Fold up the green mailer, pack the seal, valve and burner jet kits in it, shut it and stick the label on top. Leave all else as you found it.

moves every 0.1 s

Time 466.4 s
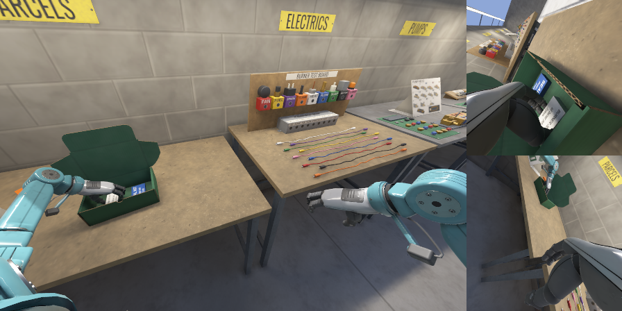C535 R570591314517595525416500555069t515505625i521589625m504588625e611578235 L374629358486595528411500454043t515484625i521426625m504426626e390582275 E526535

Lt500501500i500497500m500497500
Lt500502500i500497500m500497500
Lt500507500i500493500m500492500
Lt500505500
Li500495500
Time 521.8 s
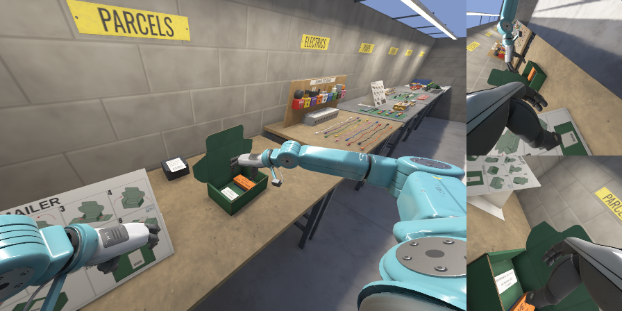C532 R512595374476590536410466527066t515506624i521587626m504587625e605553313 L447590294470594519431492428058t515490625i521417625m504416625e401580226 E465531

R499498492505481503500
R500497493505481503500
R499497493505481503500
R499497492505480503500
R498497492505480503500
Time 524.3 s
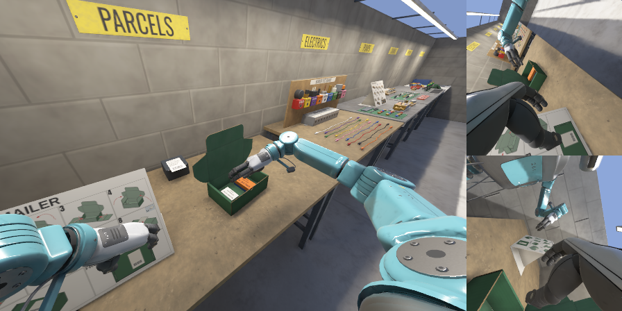C532 R509590362436576510439458433066t515506624i521587626m504587625e593564319 L447590294470594519431492428058t515490625i521417625m504416625e401580226 E465531

hold
B500498501
B500492502
B500484503
B501475504
B501466506
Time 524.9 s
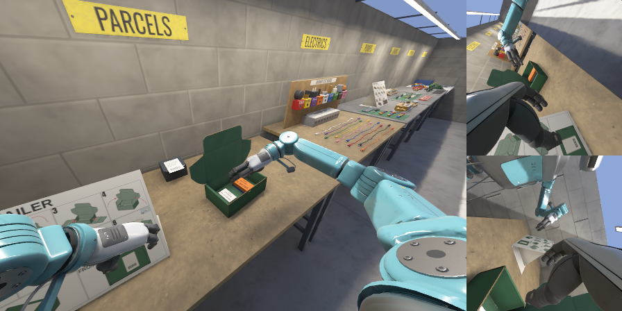C531 R509590362436576511439458433066t515506624i521587626m504587625e594564319 L447590294470594519431493428058t515490625i521417625m504416625e401580226 E465531

B500458508
B500452509
L501500500 B501446510
B501441511
B501437512
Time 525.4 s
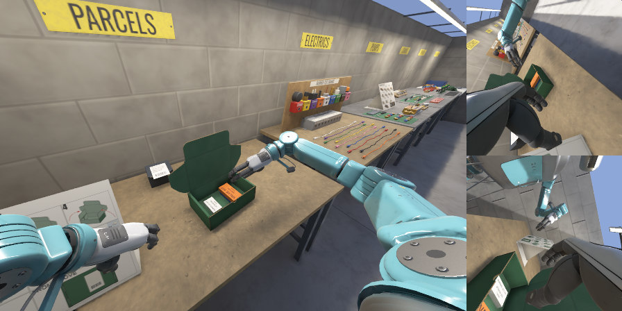C532 R509590362436576511439458433066t515506624i521587626m504587625e594564319 L447590294470594519431493428058t515490625i521417625m504416625e401580226 E465531

B501435512
B501433512
B501431513
B502431513
B502433513
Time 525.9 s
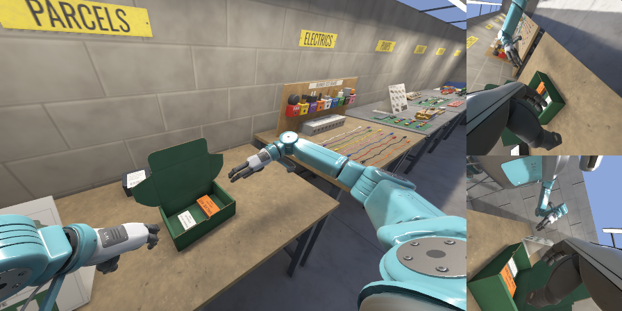C532 R509590362436576510439458433066t515506624i521587626m504587625e593564319 L447590294470594519431492428058t515490625i521417625m504416625e401580226 E465531

B501435512
B501439511
B501443510
B501449510
B500455509
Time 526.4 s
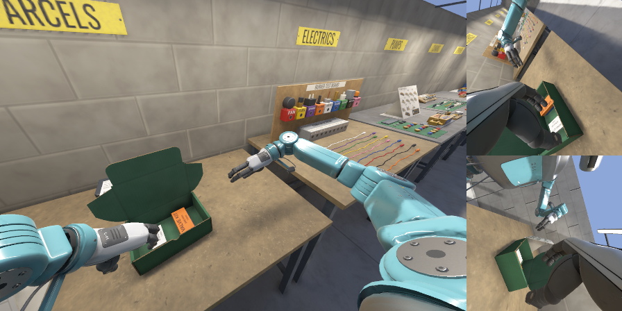C532 R509590362436576510439458433066t515506624i521587626m504587625e595564321 L447590294470594519431492428058t515490625i521417625m504416625e403580227 E465531

B500462507
B500470505
B501478504
B500486503
hold
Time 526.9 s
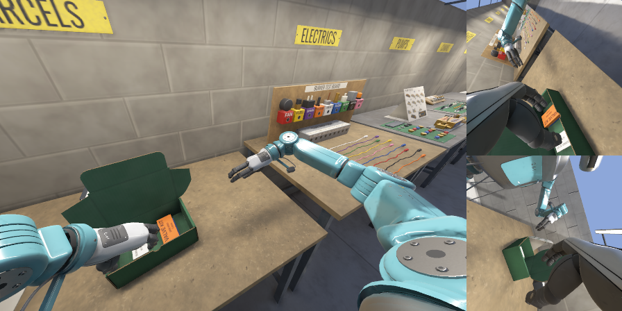C532 R509590362436576510439458433066t515506624i521587626m504587625e593564319 L447590294470594519431492428058t515490625i521417625m504416625e401580225 E465531

hold
hold
hold
hold
hold
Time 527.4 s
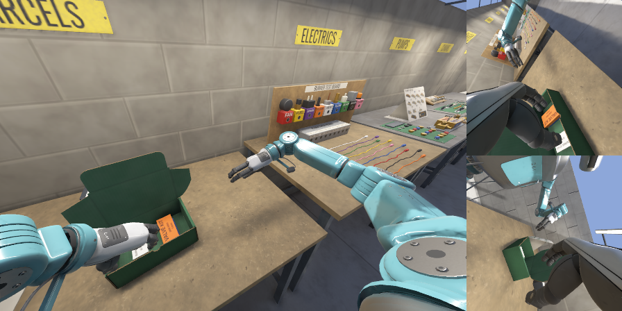C532 R509590362436576510439458433066t515506624i521587626m504587625e593564319 L447590294470594519431492428058t515490625i521417625m504416625e401580226 E465531

hold
E502500
E517500
E544498
E578496
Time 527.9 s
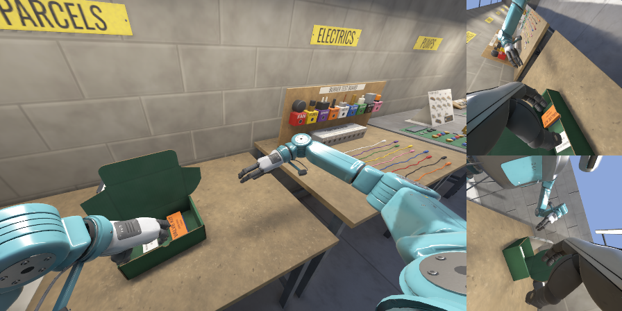C531 R524590361437576517433458439066t515506624i521587626m504587625e603564309 L454590300472594522424492436058t515490625i521417625m504416625e401580237 E471531

E609494
E630493
E639493
E634493
E616494
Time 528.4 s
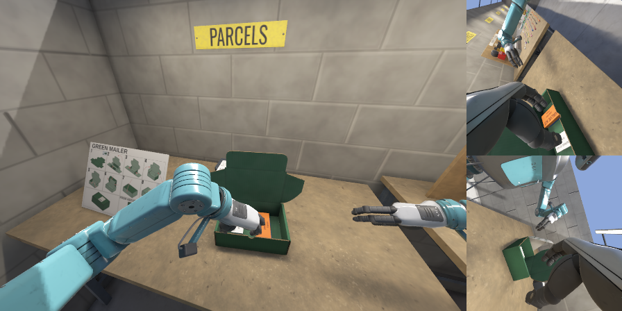C529 R606591316463576554409458497066t515506624i521587626m504587625e633565226 L513591314493594534400492500058t515490625i521417625m504416625e432581299 E511529

E586496
E550498
hold
hold
hold
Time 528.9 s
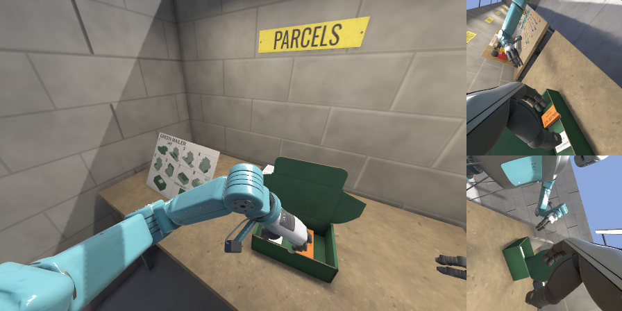C529 R624591290476576561411458518066t515506624i521587626m504587625e630565195 L534591309501594535403492523058t515490625i521417625m504416625e452581314 E525528

hold
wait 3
Re498507502
Re494517504
Re492521506
Re492521507
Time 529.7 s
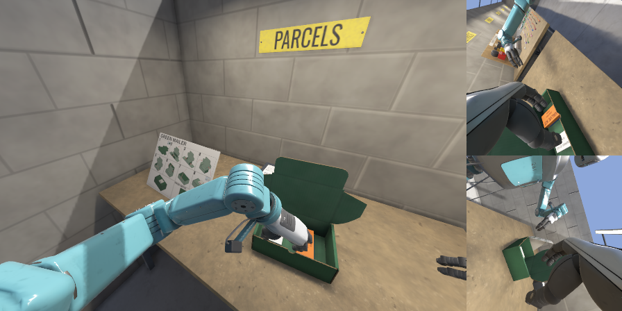C529 R624591290476576561411458518066t515506624i521587626m504587625e628571197 L534591309501594535403492523058t515490625i521417625m504416625e452581314 E525528

Re491521509
Re489522511
Re488522513
Re488521514
hold
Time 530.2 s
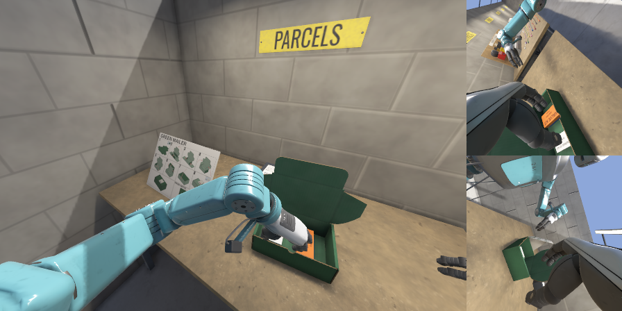C529 R624591290476576561411458518066t515506624i521587626m504587625e622582202 L534591309501594535403492523058t515490625i521417625m504416625e452581314 E525528

hold
hold
hold
hold
R493496512t500495500i500506500m500506500 L497497514500503496500t500506500i500494500m500495500
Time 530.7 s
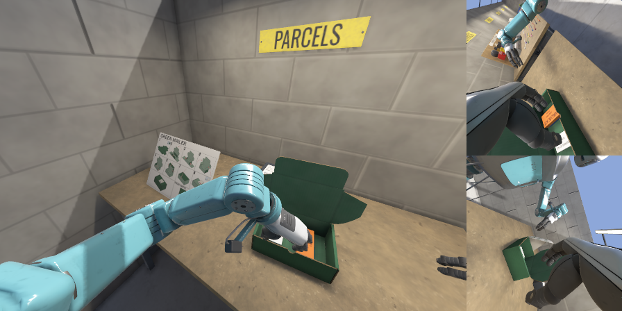C529 R624591290476576561411458518066t515506624i521587626m504587626e622583203 L534591309502594535403493524059t515490625i521416625m504416625e452581314 E525528

R485492525t500491500i500510500m500509500 L493494528501506492500t500511500i500489500m500489500
R477488538i500508500 L489491543501508488500t500512500i500489500m500489500
R474486544 L487489550501510486500
R472485547 L487488555501511484500
R472485547 L487489556500511484500
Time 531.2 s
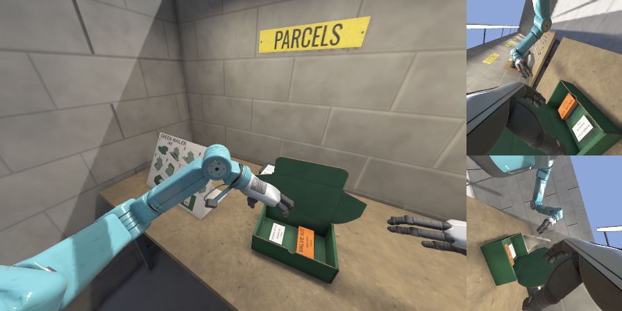C529 R611584311476576561411458518084t515497624i521596626m504596626e619582219 L529585334530589533410515540084t515503625i521404625m504404625e436580313 E525528

R473485545 L486489556500510484500
R476486541501501500500 L487489555500510484500
R481489532 L488489552499510485500
R486493522 L490490548499510487500
R493497511 L492492537499508490500
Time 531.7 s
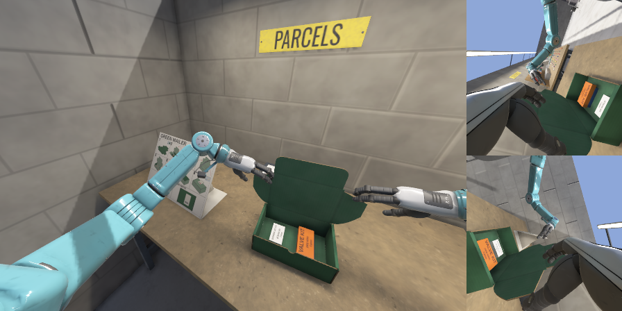C529 R601579328477576561411458518084t515497624i521596626m504596625e614578235 L523579360557578523425539554084t515503625i521404625m504404625e437578315 E525528

R498499504 L494495526500505493500
L497498514500502496500
hold
hold
hold
